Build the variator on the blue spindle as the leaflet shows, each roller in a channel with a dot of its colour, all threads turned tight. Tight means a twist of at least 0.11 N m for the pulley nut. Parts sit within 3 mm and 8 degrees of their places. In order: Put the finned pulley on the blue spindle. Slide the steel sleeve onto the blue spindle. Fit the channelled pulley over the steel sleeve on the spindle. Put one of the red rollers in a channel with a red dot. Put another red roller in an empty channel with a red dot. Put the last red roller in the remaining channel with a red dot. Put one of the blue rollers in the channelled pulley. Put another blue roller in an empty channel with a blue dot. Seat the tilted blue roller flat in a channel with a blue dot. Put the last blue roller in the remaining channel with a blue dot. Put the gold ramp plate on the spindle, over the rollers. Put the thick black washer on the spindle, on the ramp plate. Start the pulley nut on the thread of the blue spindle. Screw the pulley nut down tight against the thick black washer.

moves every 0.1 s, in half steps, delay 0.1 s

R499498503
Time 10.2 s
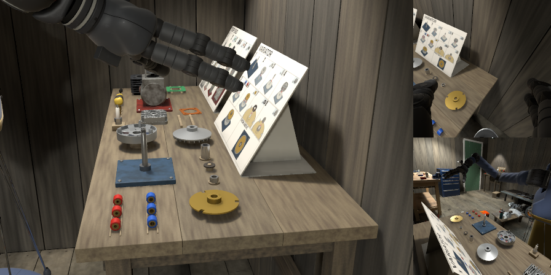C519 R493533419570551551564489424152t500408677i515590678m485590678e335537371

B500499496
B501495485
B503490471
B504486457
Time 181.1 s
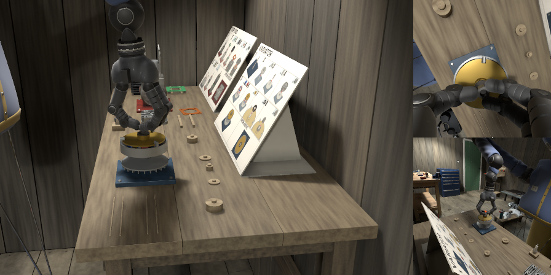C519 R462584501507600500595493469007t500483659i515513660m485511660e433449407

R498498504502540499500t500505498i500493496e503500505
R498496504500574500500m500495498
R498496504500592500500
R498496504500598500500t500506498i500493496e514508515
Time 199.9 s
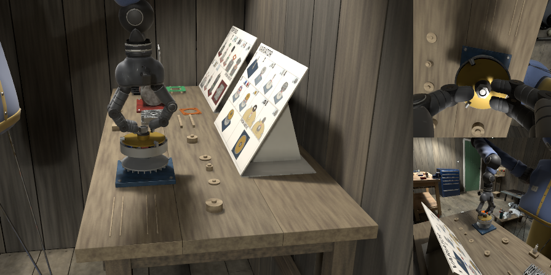C519 R462585501500600500409500458024t500476658i515523660m485523659e435452407

R497498502499398498500e496490505
R497496502499398498500
R498496504497398499500e495486508
R497498502498398501500
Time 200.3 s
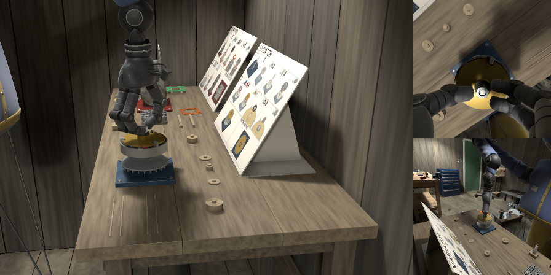C519 R462585502500600500461500408024t500476658i515523660m485523659e434449409

R497498502500398500500e493488504
R497496502500396500500
R497496502499398498500t500505500i500497500m500497500
R497500502499400498500t500506500i500495500m500496500e494488506
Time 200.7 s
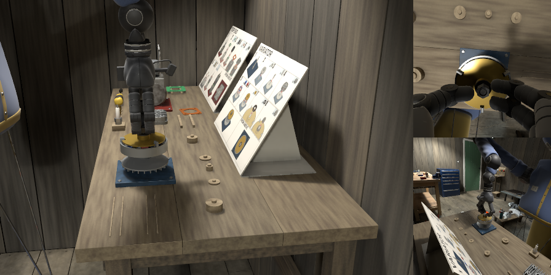C519 R462585502500600500534500406024t500476658i515523660m485523659e433446411

R497500499499402498500
R497498499498426501500t500503500i500495500m500496500
R498496501498464501500t500498500i500495500m500496500
Ri500500501m500496501
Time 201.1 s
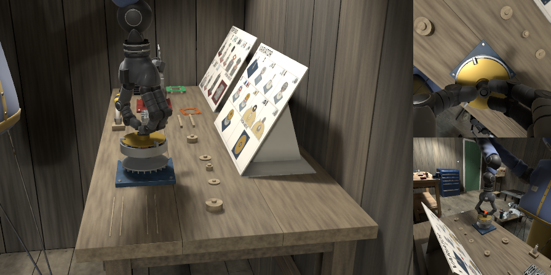C519 R461585501500600500581500441014t500482659i515518660m485518659e432444412

Ri500501500m500496501
Rm500495500
Rm500495500
Rm500495500
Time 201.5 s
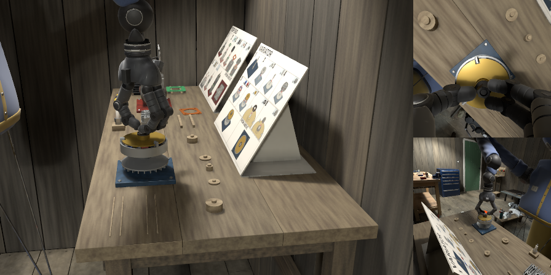C519 R461585501500600500581500442014t500479659i515518660m485513660e432444412

Rt500502499i500498499m500499499
Rt500505498i500496498m500498498
Rt500507497i500494497m500496496
Ri500495498m500496497
R498498504502528499500i500494498m500495497
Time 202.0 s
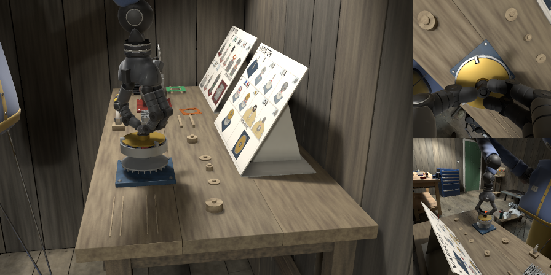C519 R461585501500600500581500442009t500483657i515517660m485512660e432444412

R498498504502566499500e503512489
R499498503500592500500
R499498505500598500500m500495498e507516491
R500498504500598500500t500504498
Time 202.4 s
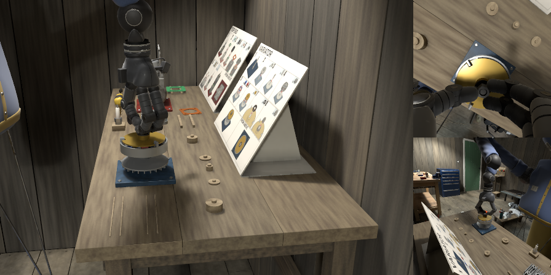C519 R462585501500600500545500411009t500483657i515516660m485512660e433446411

R499498503501600502500e506518487
R499498503501602502500
R499498503502602499500
R499498503502602499500t500506498e503518489
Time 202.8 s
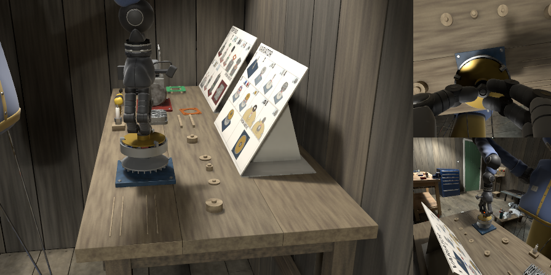C519 R462585502499600500475500403009t500482658i515516660m485511660e434450409

R501498502500602500500
R501498502500602500500
R500498500500602500500e505520485
R499498498501602502500
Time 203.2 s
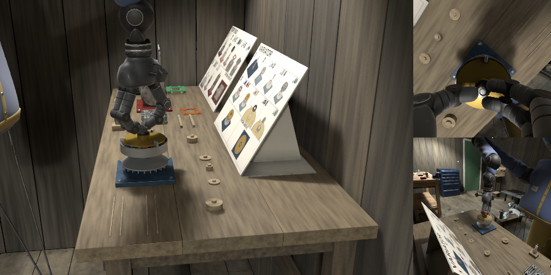C519 R462585502500600500416500445008t500483658i515516660m485511660e435453407

R499498498501604502500e503518489
R497500499500604500500
R497498499500602500500e503516489
R497498499502600499500
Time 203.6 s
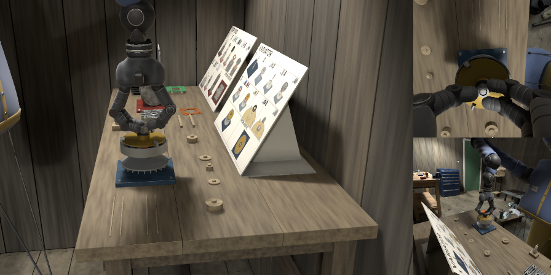C519 R462585501500600500401500516008t500483658i515516660m485510659e436456406

R496500498500598500500e503516489
R496500498500598500500i500494497m500497499
R495500499500598500500e503516489
R495498499502598499500
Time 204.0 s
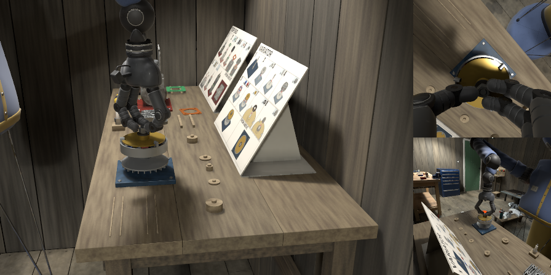C519 R463585501500600500436500577008t500483658i515516660m485510660e437458404

R495500499501598502500e503516489
R494500501501598502500
R494500501500598500500
R494500501500598500500e503518489
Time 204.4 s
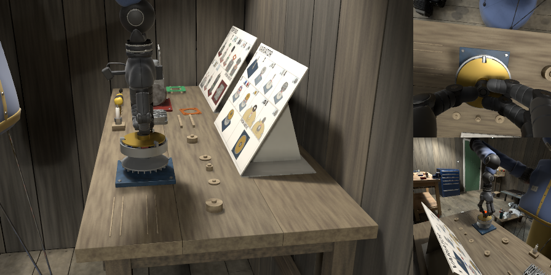C519 R462585501500600500502500600008t500483658i515516660m485510660e437462403

R494500501500598500500
R494500501500596500500e502514492
R493500504500596500500
R493500504502598499500e502516492
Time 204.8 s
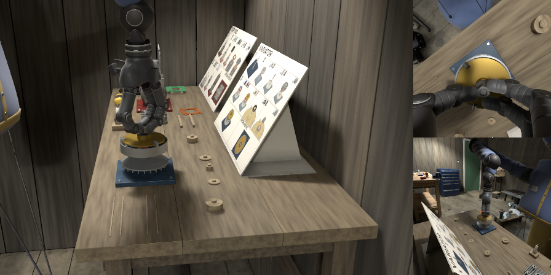C519 R462585501500600500566500575008t500483658i515517660m485511660e438464402

R495500503502584499500t500503498i500495497m500498499e502514492
R495500503500550500500t500501500i500499500m500499500
Rt500499500i500501500m500501500
Rt500497500i500503500m500503500
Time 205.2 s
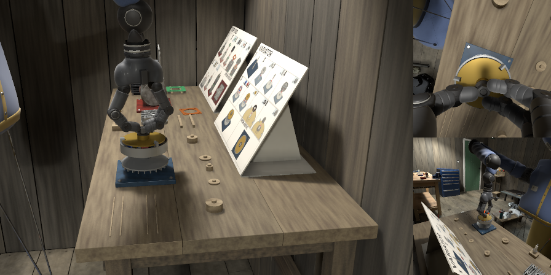C519 R462585501500600500594500535009t500483658i515517661m485511660e439465401

R498498504500482500500t500496500i500504500m500504500
R498498504500444500500t500493500i500507500m500509500
R499498503500414500500t500495500m500512500e496494500
R499498503497402499500i500502499m500509500
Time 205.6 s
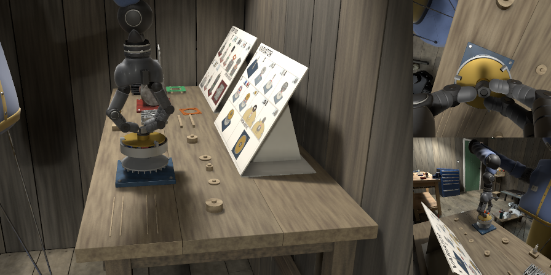C519 R461586501500600500582500557020t500477658i515522661m485517660e438464402

R499498503497402499500m500504500e497488502
R499498503500400500500
R501496502500400500500t500500501i500499500m500499500e493492497
R501496502499402498500
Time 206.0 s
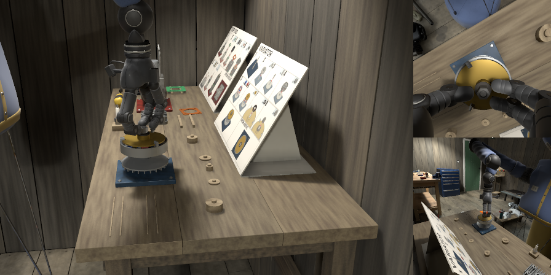C519 R462586501500600500524500597025t500476658i515523660m485524660e437462402

R499498503497402499500e496484505
R499500503497402499500
R500498504500402500500e495488503
R499496503500402500500
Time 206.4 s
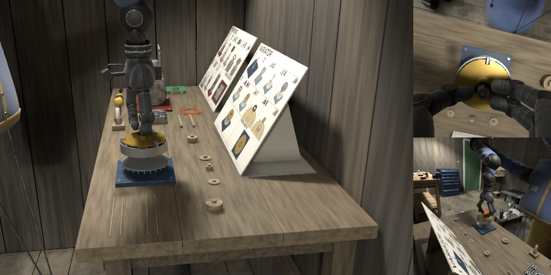C519 R462586501500600500455500589025t500476659i515523660m485523660e437459404

R499496503499400498500
R499498503499400498500e498492504
R499498503497402499500
R498498504497402499500e496488505
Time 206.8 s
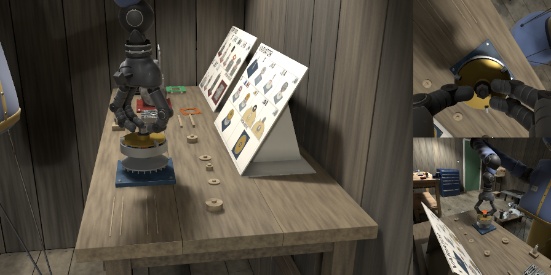C519 R462586501500600500407500538025t500476659i515523660m485523660e436456406

R498498504500402500500
R498496504500400500500e494488501
R498496504499402498500
R496498505499402498500e496488505
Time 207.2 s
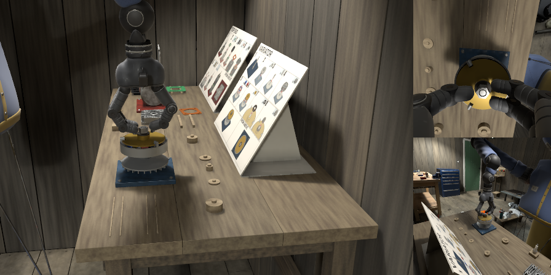C519 R462585501500600500405500468025t500476659i515523660m485523660e435453407

R497500502498400501500
R497498502498400501500e496488505
R497496502499402498500
R497496502499402498500e493486504
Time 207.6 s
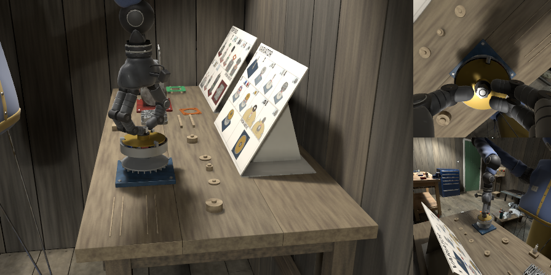C519 R462586502500600500450500414025t500476659i515523660m485523660e434450409

R497498502500402500500
R497498502498400501500e496488505
R497498502499400498500
R497498502499402498500e494486506
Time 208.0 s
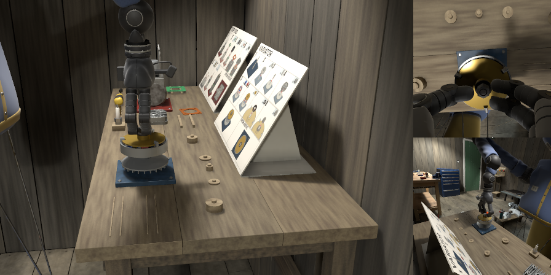C519 R462586501500600500519500402025t500476659i515523660m485523660e433447410

R497498499500402500500t500502500i500499500m500499500
R497496499498402501500t500505500i500495500m500495500
R498498501497402499500e496488505
R499498503499422498500t500504500i500495500m500495500
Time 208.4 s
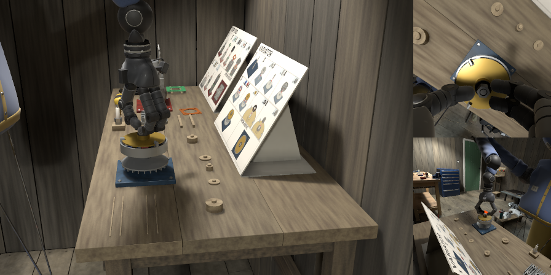C519 R461586501500600500578500437019t500479659i515520660m485520660e432444412

R498498501500460500500t500503500i500495500m500495500
Rt500503500i500495500m500495500
R498498501500500500500t500503499i500495500m500495500
Rt500499499i500501500m500495500
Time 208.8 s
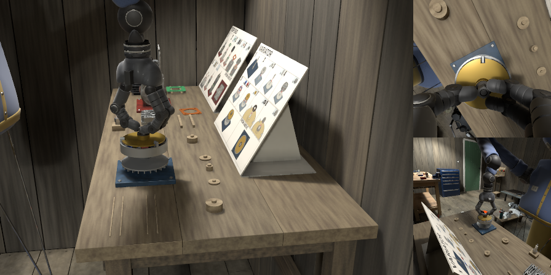C519 R461586501500600500592500460010t500482659i515515660m485514660e432443412

R498498504500522500500m500495500e501502497
R498498504500560500500t500500499i500499499m500501500
R498498504500590500500t500503499i500496499m500499499
R499498503500602500500t500506498i500494498m500497498e506520487
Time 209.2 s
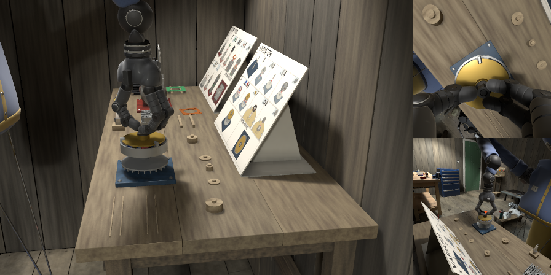C519 R461586501500600500578500437010t500481658i515516660m485512661e433445412

R499498503500602500500t500506497i500494497m500495497
R498498504500602500500i500495498e504516488
R499498503502600499500t500506498i500494498
R499498503502600499500e504518488
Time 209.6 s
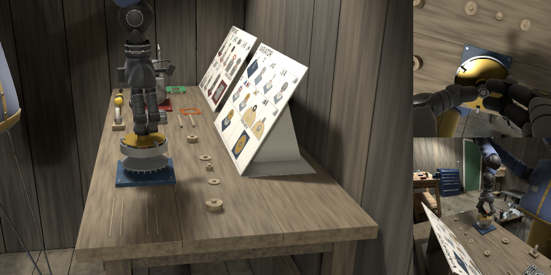C519 R462586502500600500515500401007t500483658i515514660m485512660e433448410

R499498503500602500500
R499498503501602502500e506518490
R498498501503602501500
R498498501502602499500
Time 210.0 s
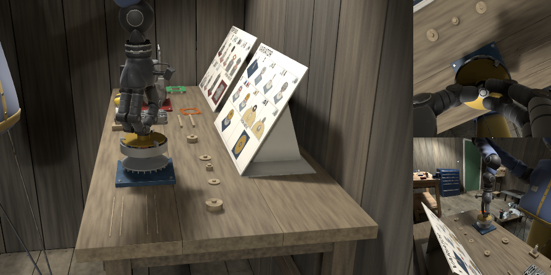C519 R462586502500600500446500416007t500483658i515514660m485512660e434451408

R498498501500602500500e507516491
R498498501500600500500
R498498501500600500500e504516491
R497498499500602500500
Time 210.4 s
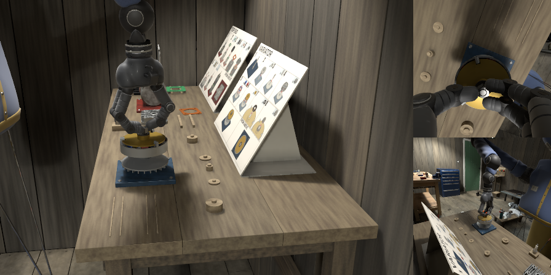C519 R462586501500600500403500474007t500483659i515514660m485511660e436454406

R497498499500602500500e504518488
R497500499502600499500
R497500499502600499500e503516489
R497498499501602502500
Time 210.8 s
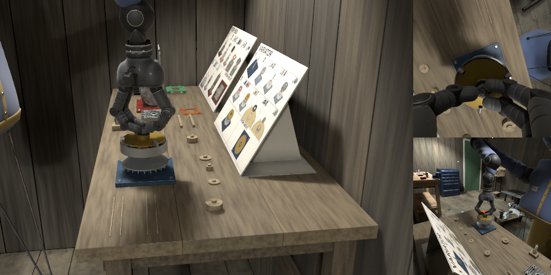C519 R462586501500600500411500545007t500483659i515513660m485511660e436457405

R496498500501602502500e503518489
R496500500500602500500
R496498500500600500500t500506496m500497499e502514492
R496498500500600500500
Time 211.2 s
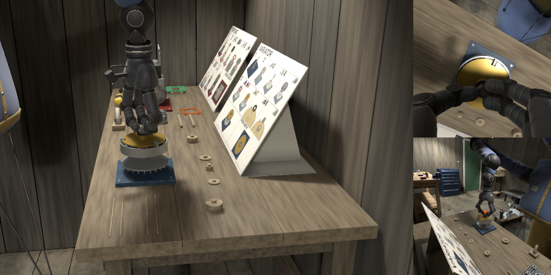C519 R462586501500600500464500593007t500483659i515513660m485512660e437460403

R496498500500602500500e504516491
R494500501500602500500
R495500503500602500500e504516491
R495498503500602500500
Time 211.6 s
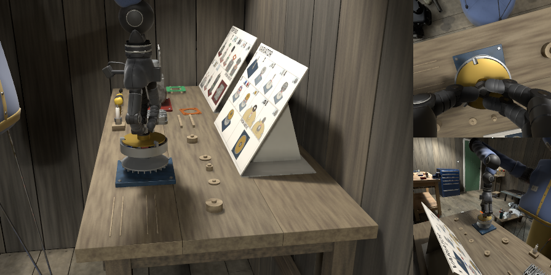C519 R462586501500600500535500594007t500484658i515514661m485512660e438463402

R495498503500602500500e504518491
R495500503501592502500t500504498i500496497m500497499e502514492
R497500502500558500500t500501499i500499499m500499499
R497498502500522500500t500499500i500501500m500501500
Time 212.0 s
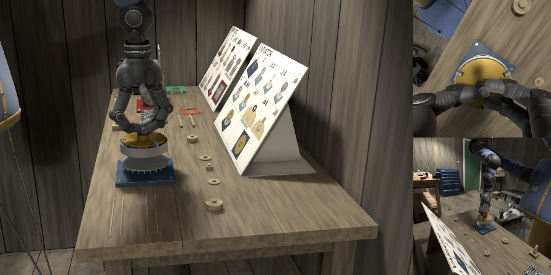C519 R462586501500600500586500551007t500484658i515514661m485512660e439465402

Rt500497500i500502500m500502500
R499498503500488500500t500496500i500503500m500504500
R499498503500454500500t500495500i500505500m500506500
R499498503500420500500t500495501i500509500m500510500e496494498
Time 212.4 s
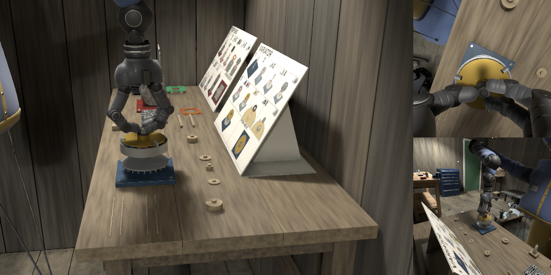C519 R462586501500600500585500553013t500480658i515517661m485515660e439465402

R498498501499404498500i500506500m500507500
R499498503499402498500m500504500e495488503
R499498503497400499500i500500499
R501496502497400499500
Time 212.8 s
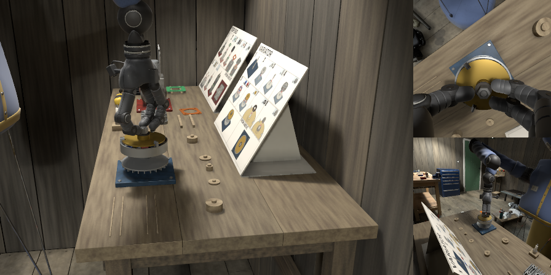C519 R462586501500600500533500594024t500476659i515523661m485523660e438462403

R501496502500402500500e495492499
R501498502500402500500
R499498503500402500500e495488503
R499498503499400498500
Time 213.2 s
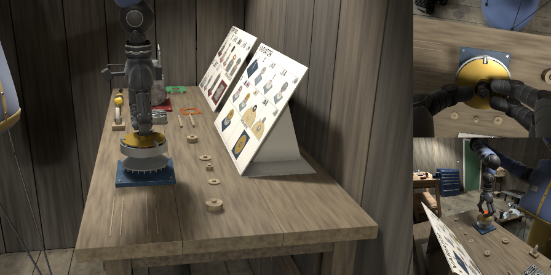C519 R462586501500600500463500593024t500476659i515522660m485523660e437459404

R499496503499400498500
R498498504497402499500e498490504
R498498504497402499500
R499498505499402498500e496486505
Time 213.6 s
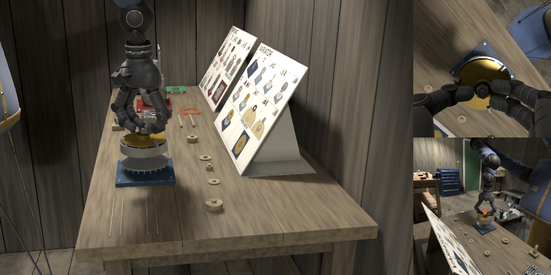C519 R462586501500600500411500546024t500476659i515522660m485523660e436457405

R498498504500402500500
R499498503498400501500
R499498503497400499500e496490505
R498496504499422498500
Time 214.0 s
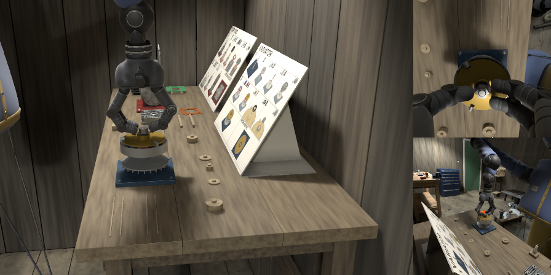C519 R462586501500600500403500476024t500476659i515522660m485523660e436454407

R498496504500460500500
hold
hold
hold
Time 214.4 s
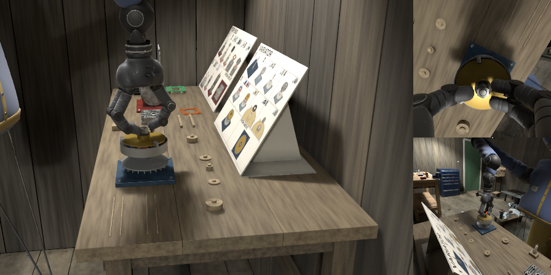C519 R462586502500600500413500451024t500476659i515522660m485523660e435453407

R497498502500494500500
R495498503500486500500t500505500i500496500m500496500
R498498504499488498500i500495500m500495500
Rt500505500m500495500
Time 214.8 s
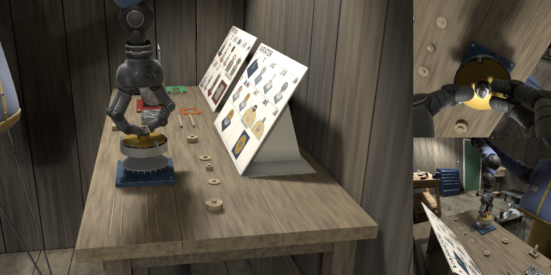C519 R462586502500600500416500446020t500478659i515521660m485521660e435453407

Rt500503500i500495500m500495500
Rt500503500i500495500m500495500
Rt500498500i500495500m500495500
Ri500501500m500495500
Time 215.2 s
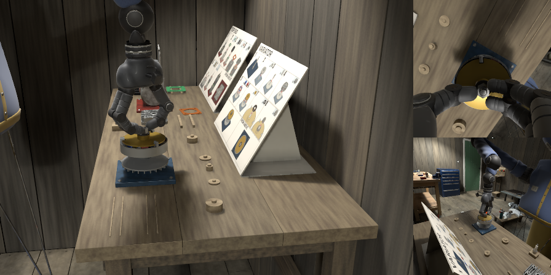C519 R462586502500600500416500445011t500482659i515516660m485515660e436453408

R497498502m500495500
Rm500495500
Rt500501500i500499500m500500499
Rt500506498i500495498m500498498
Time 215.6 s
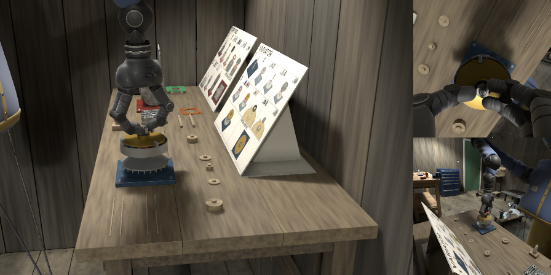C519 R462586502500600500416500445011t500479659i515517660m485510660e435453408

Rt500510495i500492496m500495496
Rt500507497i500494498m500496498
Rt500506496i500495497m500496498
Ri500494497
Rt500508496i500493497m500495498
hold
R499498503500504500500
R499498503500530500500e500504493
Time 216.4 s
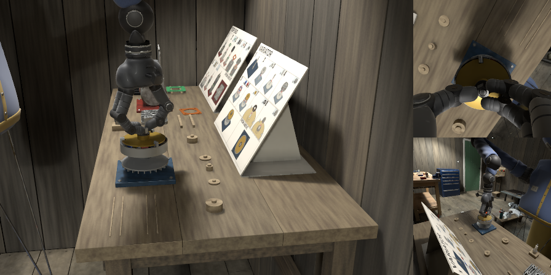C519 R462586502500600500416500445007t500483658i515515660m485509659e436453408

R499498503502558499500
R501498502502572499500t500508496i500492496m500494497e501512490
R500498500500572500500t500509495i500491496m500493496
R500498500500560500500t500511494i500490495m500492495
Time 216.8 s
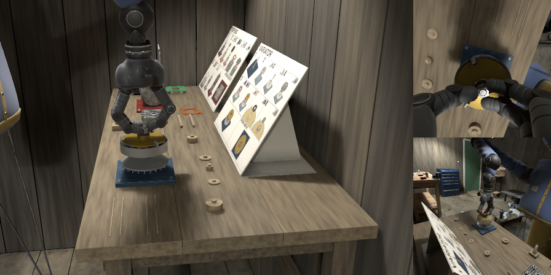C519 R462586502500600500402500483007t500483658i515515660m485509659e436455407

R498498501500546500500
R498498501502540499500i500489495m500491495e499506494
R498498501500538500500t500509495i500490495m500492496
R498498501500538500500t500510495
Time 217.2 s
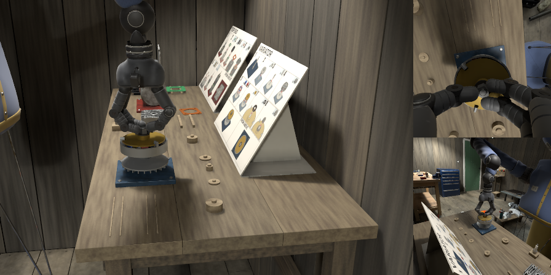C519 R462586502500600500402500517006t500483658i515515660m485509659e436456406

R500498500500536500500t500511494i500489495m500491495
R498498501499522498500t500509495i500490495m500492496
R498498501499508498500t500508496i500491496m500493496
Rt500509496m500492496
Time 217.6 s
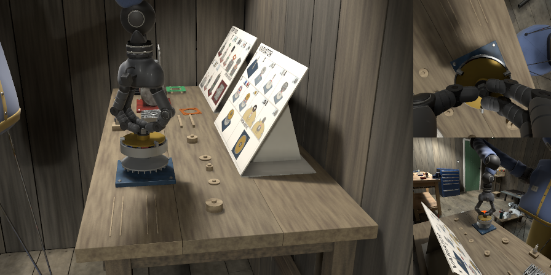C519 R462586501500600500407500537006t500483658i515515660m485509660e437457406

Rt500508496m500493496
R498498501500502500500t500510495i500490495m500492495
R498498501500514500500t500511494i500489494m500491495
R498498501500528500500
